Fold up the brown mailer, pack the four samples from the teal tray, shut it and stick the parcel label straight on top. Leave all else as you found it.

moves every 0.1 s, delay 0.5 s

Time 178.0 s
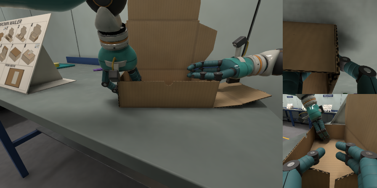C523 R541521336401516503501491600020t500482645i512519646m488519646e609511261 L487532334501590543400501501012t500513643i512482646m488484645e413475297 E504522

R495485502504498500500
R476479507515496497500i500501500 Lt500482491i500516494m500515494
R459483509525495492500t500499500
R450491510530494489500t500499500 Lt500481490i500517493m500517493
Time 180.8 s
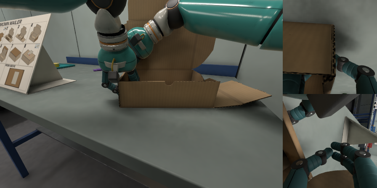C523 R478517349421561511440420508000t500496643i512510647m488510647e572495288 L486533334501591542400500501004t500509642i512488644m488488645e413475297 E504522

hold
Lt500485493i500512496
R506519500 Lt500489496i500508498m500511495
Rt500482502 Lt500494498i500504499m500507497
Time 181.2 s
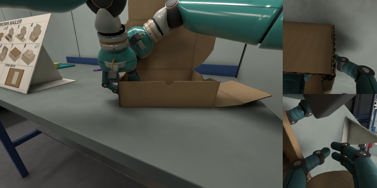C523 R478516349421561510440421508003t500490645i512510647m488510647e572494288 L486533334501591542400500501004t500509642i512488644m488488645e413475297 E504522

Lt500497500i500501500m500504498
Lt500500501i500498501m500502499
R508523500 Lt500502501i500497501m500501499
R510526500 Lt500502501i500496502m500500499
R510527500t500482503 Lt500502501i500495502m500499500
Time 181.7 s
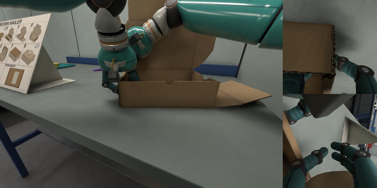C523 R477516349421561510440421508005t500488646i512510647m488510647e572494289 L486533334501591542400500501004t500510643i512489645m488488645e413475297 E504522

L501503501t500502501m500499501
Rt500479504 Li500497501m500498501
Lt500503501i500497502m500498502
Rt500477505 Li500496502m500499501
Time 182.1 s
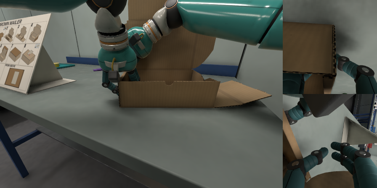C523 R478517349421560511440420508004t500490645i512510647m488510647e572495288 L486533334501591543400500501007t500512644i512488645m488487645e413475297 E504522

Li500495503
Rt500476505 Lt500503500i500492503m500498500
Rt500475505 Lt500510500i500483503m500490500
Li500480503
Rt500474504 Lt500507500i500479503m500493500
Rt500474504 Li500481503
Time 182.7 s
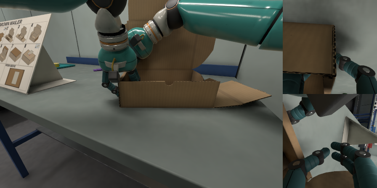C523 R478517349421561511440421508002t500491644i512510647m488510647e572495289 L486533334501591542400500501012t500516646i512488645m488485647e413475297 E504522

R509526500 Li500484503
R509525500t500473504 Li500486503
R506518500
R503509500t500472504
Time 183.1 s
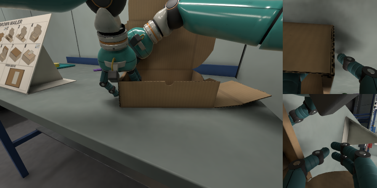C523 R478517349421561511440421508003t500491645i512510647m488510647e572495289 L486532334501591542400500501031t500525646i512479645m488476647e413475297 E504522

R503496500 L502505502
R504483500t500477502i500503500m500503500
R519479498499500502500t500486500 Li500491503
R537481494500498500500t500504499i500506500m500506500
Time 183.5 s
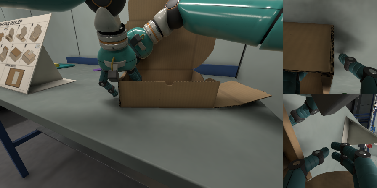C523 R478517349421561511440421508005t500489645i512510647m488510647e572495289 L486532334501591542400501501034t500526646i512474646m488475647e413475297 E504522

R550491492500498497500t500516498e538495491 Li500495502
R553496490499497497500t500514498i500507500m500507500e539495488 Li500497501
R555499490499497496500t500509498m500505500 Li500499501
R555498491499497496500 Li500500501
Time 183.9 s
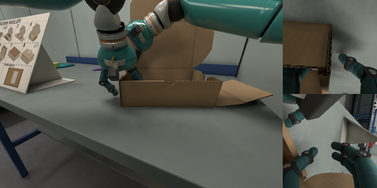C523 R483509348422561510439421509033t500463648i512512647m488513647e575492289 L486532334502591542400501501037t500526646i512469647m488475647e413474297 E504522

R554499490499497496500t500498499i500505500m500504500 Li500501501
R554499491499497496500t500499500i500502500m500502500 Li500502500
R555499491499497495500t500494500i500506500m500506500 Li500503500
R555499491499497495500t500498500i500502500m500502500e529490482 Li500504500
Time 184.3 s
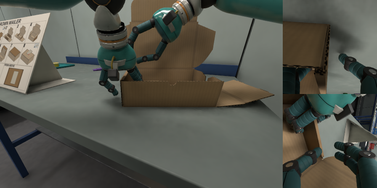C523 R503507344424565507435424507025t500477646i512519647m488519647e591490283 L486532334502591542400501501037t500526646i512469648m488475647e413474297 E504522

R554499491500498496500t500493500i500507500m500507500e527489482 Li500505500
R555499490500498495500t500498500i500502500m500502500e525490481 Li500506500
R554499491499497495500t500492500i500509500m500509500e521490483
R554503491499498495500t500499500i500502500m500502500 Li500507499
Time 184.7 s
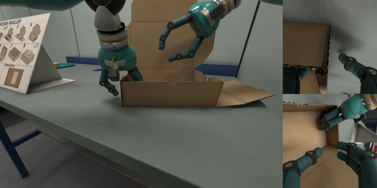C523 R528505339428570504430428505030t500476646i512523647m488523647e605488276 L487532334502590543400501501037t500526646i512470648m488475647e413474297 E504522

R553506493500499494500t500491500i500509500m500509500 Li500508499
R552510494500499493500t500498500i500502500m500502500 Li500508499
R548519494499499492500t500491500i500509500m500509500 Li500508499
R541526495499500491500t500491500i500509500m500509500
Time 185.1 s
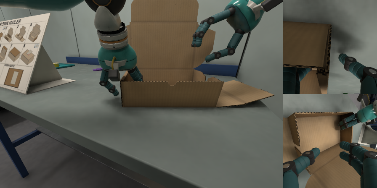C523 R552504335433574501426433503041t500470646i512528647m488528647e616483268 L487532334502590543400502501036t500526646i512471648m488475647e413474297 E504522

R527534497500500492500
R513538499500500493500e503507493
R503528500500500495500 Li500501501
R500511501 Li500499501
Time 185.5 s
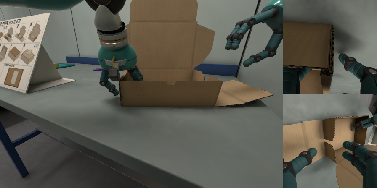C523 R577510331442581500419442502058t500462646i512537647m488536647e623481261 L487532334502591542400501501033t500526646i512477646m488475647e413474297 E504522

Li500498501
Li500497501
Li500496502
Li500495502
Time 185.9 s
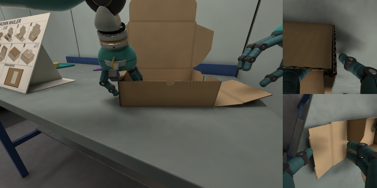C523 R582522330449586500414449502069t500456646i512542647m488542647e625483257 L487532334501591542400501501032t500526646i512480646m488475647e413475297 E504522

hold
R500500500 Li500494502
Li500493502
hold
Li500492503
Li500492503
L500503499t500506500i500484502m500494500
L501501499i500482502
L501499500i500482502
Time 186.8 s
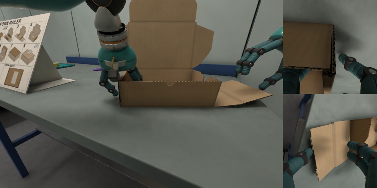C523 R582522330449586500414449502069t500456646i512542647m488542647e625483257 L486532334501591542400501501032t500526646i512478646m488475647e413475297 E504522

L501497500t500509500i500478501m500491500
L501496500t500506500i500486500m500494500
Lt500512500i500490499m500488500
Lt500517500i500491499m500482500
Lt500515500i500494499
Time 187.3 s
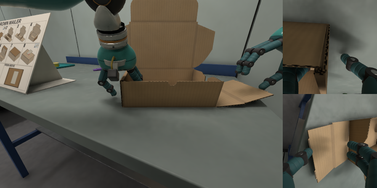C523 R582522330449586500414449502069t500456646i512542647m488542647e625483257 L486532334501591542400501501047t500532646i512466647m488470647e413474297 E504522

Li500497499
hold
hold
hold
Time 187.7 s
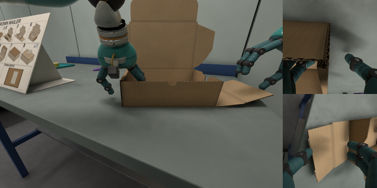C523 R582522330449586500414449502069t500456646i512542647m488542647e625483257 L486531334501591542400500501075t500545646i512450647m488457647e413474297 E504522

hold
L500501500
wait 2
L502501501498500501500
L507500502492499502500
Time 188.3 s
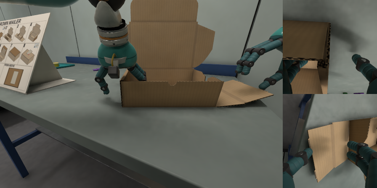C523 R582522330449586500414449502069t500456646i512542647m488542647e625483257 L487531334501591542400500501089t500554646i512447646m488447647e413474297 E504522

R502502501500500504500t500497500i500503500m500504500 L512498502487499504500
R507506502500500514500 L513497502485499505500
R509510503500500522500t500494500i500507500m500506500 L514498501484499505500
R506511503500500524500t500494500m500505500 L514498502484499504500
R499509503500500520500t500493500i500506500m500506500 L512500502487499503500e527496505
R488504502500500513500t500490499i500508499m500508499 L508505501492500502500
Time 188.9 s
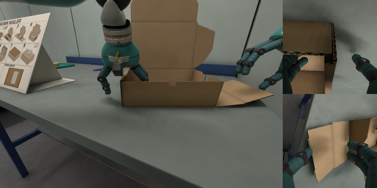C523 R583523330445583500417445502072t500455646i512544647m488544647e625484257 L490531334496595530400496500090t500554646i512447646m488447647e419473299 E504522

R480499500500500508500t500494499i500506499 L505509500496500501500
R476498499500500505500t500490500i500509500m500509500 L503511499
R474498500500500505500t500494500i500504500m500504500 L502509500
R473497500499500505500t500488499i500509500m500509500 L500509500500500501500i500499501
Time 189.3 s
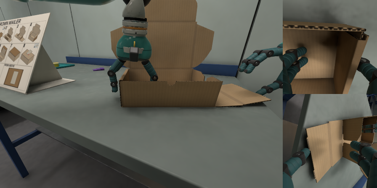C523 R584526331423564500436423502084t500449646i512550647m488550647e622492257 L495530335491599510400491500090t500554646i512447646m488447647e431472301 E504522

R473496500499500505500t500486498e498505500 Li500497502
R475492501500500504500t500487498
R476489501500500505500t500490498 Li500496502
R479484501500500506500 Li500495502
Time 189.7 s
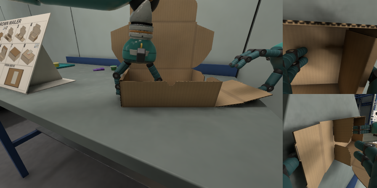C523 R574525331417556500444417501101t500441646i512558647m488559647e621496257 L497532335491599507400491500088t500554646i512449645m488448647e434473302 E504522

R483479501500500508500t500496499i500503500m500503500 Li500494501
R485478501500501512500t500499500 Li500493501
R487481501500501517500
R491486501500500522500t500504502 Li500492501
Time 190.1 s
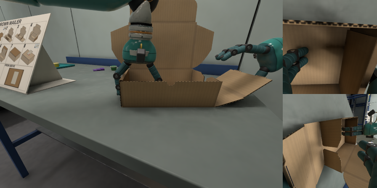C523 R563521331414551500449414501121t500427644i512565647m488565647e620498258 L497532335492599506400492500088t500554646i512450646m488447647e433473302 E504522

R494491501500500525500t500506502
R497496501500500526500t500507503 Li500491501
R499499501500500523500t500508503e486522498 Li500491500
R500500501500500513500t500508503 Li500490500
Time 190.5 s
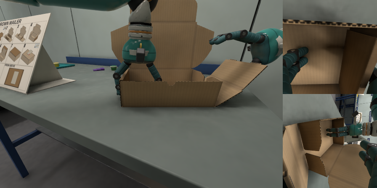C523 R556512332406535501465406502126t500422642i512568646m488568647e618501258 L497532335492600506400492500088t500554646i512450647m488447647e433473302 E504522

Rt500508502
R499500501t500507502 Li500490500
R499500501500500501500t500507502 Li500489500
R498502501t500507501i500495500m500495500
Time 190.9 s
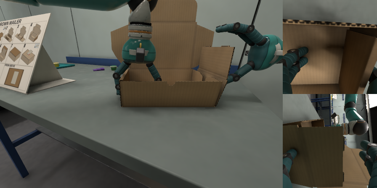C523 R554509332400501501499400502125t500426644i512568647m488568647e612511257 L497532335493600506400492500088t500554646i512449647m488447647e433473302 E504522

R497505501500500500500t500506500
R496508501t500511500i500489500m500490500 Li500488499
R496509502500500499500t500511500i500489500m500489500
R496510502500499499500t500510501i500488500m500488500 Li500487499
R495509502500499499500t500508501i500488500m500488500
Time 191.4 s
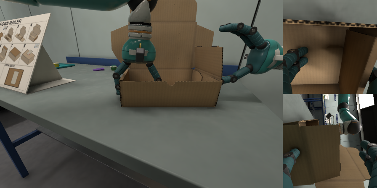C523 R555508332400498501502400502121t500430645i512568647m488568647e612512257 L497532335492600506400492500088t500554646i512449647m488447647e433473302 E504522

R495510502t500507500i500488500m500488500 Li500487499
R494510502501500499500t500506500i500488500m500488500 Li500486499
R494510502t500506500i500495500m500495500
Rt500506501i500495500m500495500
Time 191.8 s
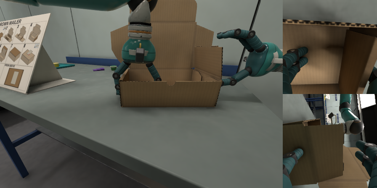C523 R555511332400500501500400502098t500440645i512555647m488556647e611512257 L496532335492599506400492500088t500554646i512449647m488447647e433473302 E504522

R494503502500500498500t500506501m500496500 Li500485499
R492501501500500491500t500497501i500498500m500498500
R490500501500500485500t500507500i500491499m500491499
R489500501500500483500t500517497i500484497m500484497 Li500484499
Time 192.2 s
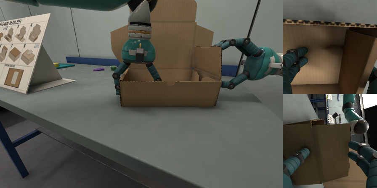C523 R554515332400503500497400501072t500452645i512541647m488541647e611513258 L496532335492599506400492500089t500554646i512449647m488447647e433473302 E504522

R490501501500499483500t500524496i500482497m500482497 L501509499
R490499501500499482500t500517497i500493499m500493499
R489499501500499482500t500507499i500503501m500503501e507478507 Li500484498
R488500500500500482500t500500501i500509502m500508502e505478508
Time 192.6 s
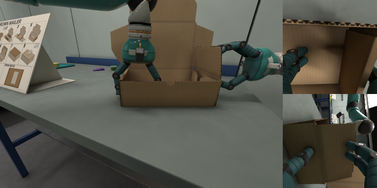C523 R553516332401513500487401502064t500457645i512538647m488538647e613509258 L496532335492599506400492500089t500554646i512448647m488447647e433473302 E504522

R488500500500500482500t500497501i500509502m500509502e502480508 Li500483498
R489502500500499482500t500496501i500507501m500508501e499481510
R489505500500499482500t500500501i500501501m500502501
R490506500500499481500t500500501i500493501m500494501
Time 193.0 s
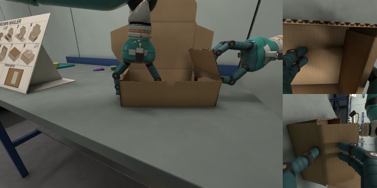C523 R550516332410543499457410502036t500471644i512523644m488523644e616501260 L496532335492599506400492500089t500554646i512448647m488447647e433473302 E504522

R490507500500499481500
R489508500499500482500t500499501
R489510500499500482500m500497500 Li500487499
R490512500499499481500i500498499
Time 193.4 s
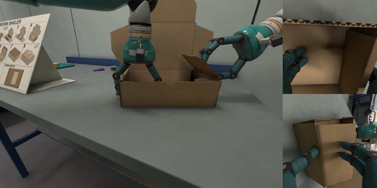C523 R548517332425566500434425501046t500468644i512531646m488531646e617492264 L496532335492599506400492500090t500554646i512445646m488447647e433473302 E504522

R491512500500499482500m500499500
R493514500500500482500t500502500i500503500m500503500 Li500488500
R495515499500500482500t500505500i500504500m500504500
R498517499501500482500i500505500m500505500
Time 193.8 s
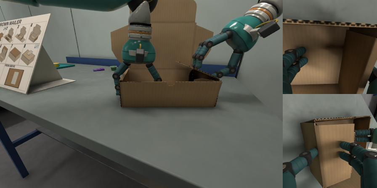C523 R546518332446584499416446501044t500465645i512526647m488526647e614485270 L496532335492599506400492500090t500554646i512445646m488447647e433473302 E504522

R499521499502500482500t500503500i500498501m500498501 Li500489499
R501525499505501482500t500505499i500495501m500496501
R503529498508501483500t500506499 Li500490499
R506533498509501485500t500508499i500496503m500497502
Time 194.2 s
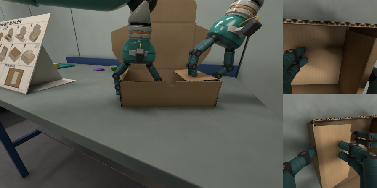C523 R545521332467594500406467501047t500462645i512526646m488526646e608480276 L496532335492599506400492500090t500554646i512445647m488447647e433473302 E504522

R502502504499500501500t500510499i500496504m500498502 L501502503500500500500i500492499
R502502504496500502500 Li500493499
Rt500511498i500494501m500496500 Li500494499
Rt500512497i500492499m500495499 Li500497500
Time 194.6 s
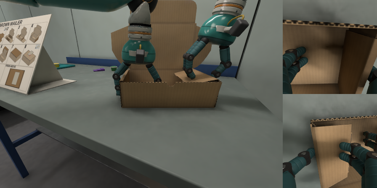C523 R544521333486599508401486500045t500462646i512525642m488524644e606477278 L496532335492599507400492500091t500554646i512444647m488447647e433474302 E504522

R499502500t500513498i500491499m500495499 Li500501500
Rt500513497i500489498m500495499 L500501500500500501500i500499500
Rt500511498i500492499m500498500 L500498499500499502500t500495500i500506501m500504500
Rt500506499i500499500m500505501 L499494497500499504500
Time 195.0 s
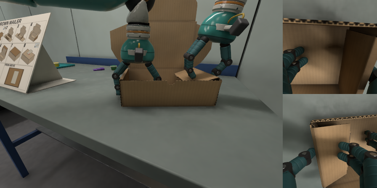C523 R544520332487599511401487500041t500465646i512524646m488521645e606477277 L496532335494600506400494500093t500554646i512439646m488447647e432473301 E504522

Rt500501500i500506500m500511501 L499497496500499504500t500495500i500506501m500504500
Ri500507500m500512501 L500504498t500495500i500505501m500504500
R502502501498499503500i500508501 L501509500t500494500i500505500m500504500
R504500503496498509500t500500501i500506501m500505501 L501510500t500504500i500502500m500495500
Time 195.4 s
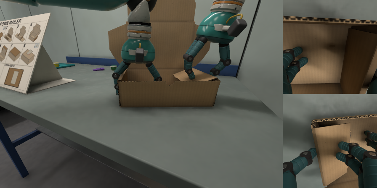C523 R544521333488599511401488500037t500467645i512524646m488518645e606477278 L496532335492599507400492499094t500554646i512439646m488447647e433473301 E504522

R506498504494498512500t500498500i500507500m500505500 L501510500t500505500i500502500
R507498505493498513500i500506500
R507498504495498513500m500502500
R506499503497499514500i500501500
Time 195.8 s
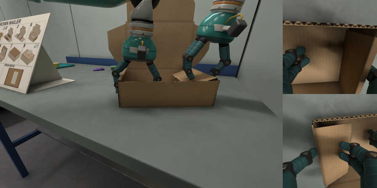C523 R544521333488599511401488499045t500467645i512529646m488528646e606477277 L496531334488599507401488498084t500551646i512445647m488452647e434472302 E504522

R506498502498500514500i500497500
R506498502499500514500i500499500 Lt500499500
R504499501500500510500t500504500i500498500m500497500 Lt500498500i500499501
Rt500507499i500496499m500495499
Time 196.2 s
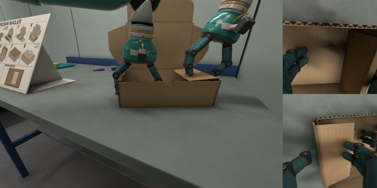C523 R546520334468595501405468498054t500465646i512537647m488534646e609480275 L497532334490599507400490498091t500556645i512448646m488447647e434473302 E504522

R500500501500500501500m500495499 Lt500498500i500498501
Rt500506499i500496500m500496500 Lt500498500
Ri500498500
Rt500502500 Li500498501
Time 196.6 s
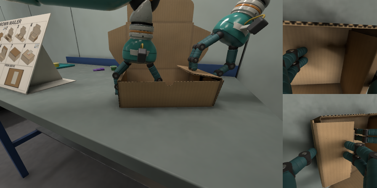C523 R548518334451587499413451499054t500465646i512536647m488534647e613484271 L497532334490599507400490498091t500556645i512448646m488447647e434473302 E504522

Lt500498500
R499503500500500496500 Li500497501
R497507500500499489500t500499500m500500501
R496510500500499484500t500501500m500499500 Lt500498501
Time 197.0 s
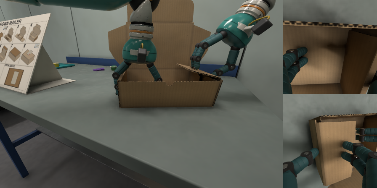C523 R548518334450586500414450499044t500470645i512532646m488530646e613484271 L497532334490599507400491498090t500555645i512448646m488447647e434473302 E504522

R496511501500500483500t500504499i500497500m500497499 Li500497501
R498511501500500484500t500507499i500495500m500494499
R501512501500500485500t500504500i500497500m500496500 Li500497501
R502510501500500489500t500504500i500497500m500496500
